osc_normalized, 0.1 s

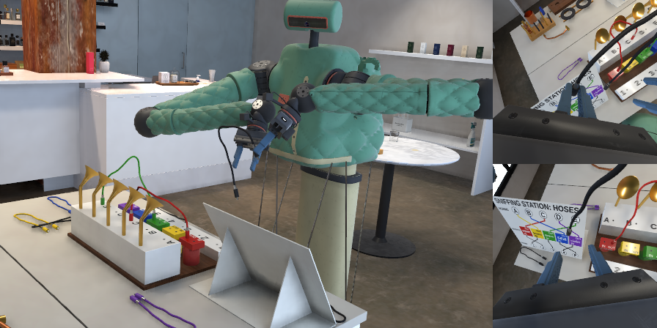R 561 192 354, 58 27 -77, 43 -90 0, 50. L 634 326 441, 65 -22 -73, -63 -69 -35, 13. Base. Camera 1687 1411 780, -66 -71 -25, -74 67 6

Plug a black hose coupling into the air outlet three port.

[0.000, 0.000, 0.000, 0.000, 0.000, 0.000, 0.09, 0.000, 0.000, 0.000, 0.000, 0.000, 0.000, 1.00, 0.000, 0.000, 0.000]
